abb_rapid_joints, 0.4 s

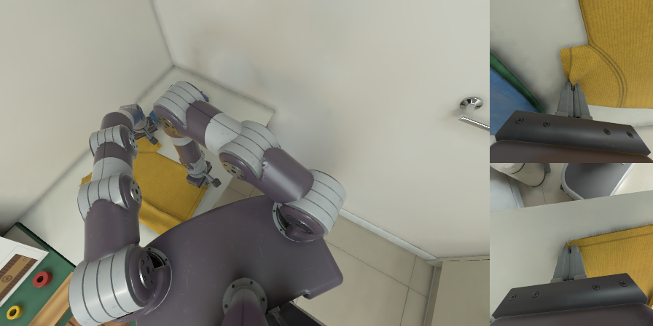R joints -34 70 3 104 -1 3 -6, 358 14 14, 0 0 -100, -67 74 0, 4. L joints -3 95 -3 39 -4 36 16, 654 173 17, 23 4 -97, -17 98 0, 5. Torso joints 818. Base. Camera -1 -22 872, 40 -16 -90, -37 -93 0
T_ROB_R: MoveAbsJ [-34.3,70.3,3.0,103.8,-1.4,3.0,-6.2], vmax, fine, tool0;
T_ROB_R: g_MoveTo 4.3;
T_ROB_L: MoveAbsJ [-2.6,95.2,-3.1,38.8,-4.5,36.2,15.9], vmax, fine, tool0;
T_ROB_L: g_MoveTo 4.8;
Set_torso [817.7];
Set_base [0.0,0.0,0.0];

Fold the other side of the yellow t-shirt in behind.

T_ROB_R: MoveAbsJ [-35.0,70.5,3.1,103.6,-2.1,3.1,-4.9], vmax, fine, tool0;
T_ROB_R: g_MoveTo 6.1;
T_ROB_L: MoveAbsJ [-2.1,96.0,-3.4,38.0,-4.5,36.9,15.4], vmax, fine, tool0;
T_ROB_L: g_MoveTo 6.4;
